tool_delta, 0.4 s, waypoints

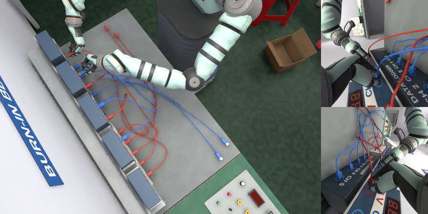R -368 932 485, -58 65 -49, 64 0 -77, 2, tips 13 29 104, 13 50 105, 6 38 53. L -307 933 403, -65 65 -40, 55 3 -84, 4, tips 12 -28 104, 13 -50 105, 6 -38 53. Base. Camera 1094, 1 97 26, 100 -1 0

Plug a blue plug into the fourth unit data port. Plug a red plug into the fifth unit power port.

R495499507500499500499t501508498i501492497m500500500 L494500505500499500497t501491497i501509497m500500500 B500500500
